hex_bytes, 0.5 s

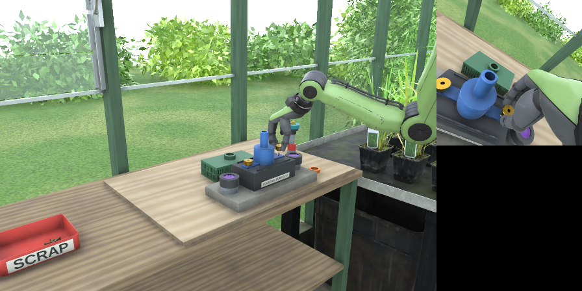R 183 350 1077, -2 100 -2, -54 0 84, 17, tips 15 31 124, 23 63 125, 6 64 125, -10 43 56. Base. Camera 486, -1 31 95, 100 2 0

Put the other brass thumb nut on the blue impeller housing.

7F980589E8048017C6FAE800800800800800800800800800800800800800800800
